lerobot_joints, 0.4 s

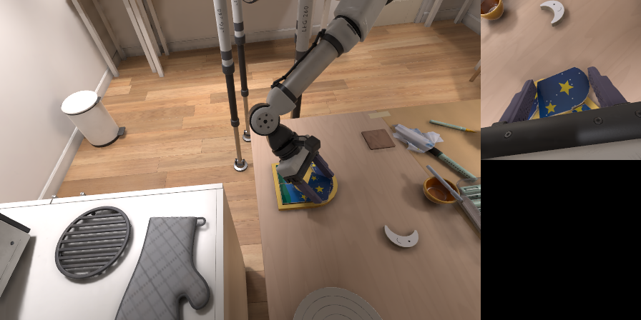R joints -56 101 120 109 -51 -85 48, 750 218 74, 27 67 -69, 93 -37 1, 75. Torso joints 636. Base. Camera 1095 124 603, -60 -18 -78, -17 98 -9
{"j1.pos": -56.1, "j2.pos": 101.4, "j3.pos": 120.4, "j4.pos": 109.2, "j5.pos": -51.5, "j6.pos": -84.9, "j7.pos": 48.1, "grip.pos": 68, "t1.pos": 636.4, "forward.pos": 0.0, "left.pos": 0.0, "turn_left.pos": 0.0}

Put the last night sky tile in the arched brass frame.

{"j1.pos": -52.9, "j2.pos": 98.7, "j3.pos": 118.5, "j4.pos": 107.4, "j5.pos": -60.8, "j6.pos": -96.9, "j7.pos": 35.2, "grip.pos": 59, "t1.pos": 634.0, "forward.pos": -0.2, "left.pos": -0.1, "turn_left.pos": 0.0}
